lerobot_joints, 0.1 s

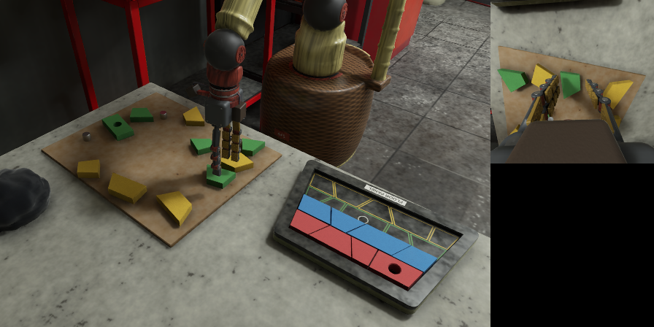R joints -9 12 32 94 1 39 -97, 579 87 84, 4 2 -100, 97 26 4, 59. Torso joints 107. Base. Camera 1138 609 709, -60 -49 -64, -65 76 2
{"j1.pos": -8.7, "j2.pos": 12.2, "j3.pos": 31.7, "j4.pos": 94.1, "j5.pos": 0.9, "j6.pos": 39.4, "j7.pos": -96.9, "grip.pos": 44, "t1.pos": 106.6, "forward.pos": 0.0, "left.pos": 0.0, "turn_left.pos": 0.0}

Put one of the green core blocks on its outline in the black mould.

{"j1.pos": -7.0, "j2.pos": 14.1, "j3.pos": 31.7, "j4.pos": 92.8, "j5.pos": -0.4, "j6.pos": 40.1, "j7.pos": -99.3, "grip.pos": 44, "t1.pos": 106.6, "forward.pos": 0.0, "left.pos": 0.0, "turn_left.pos": 0.0}
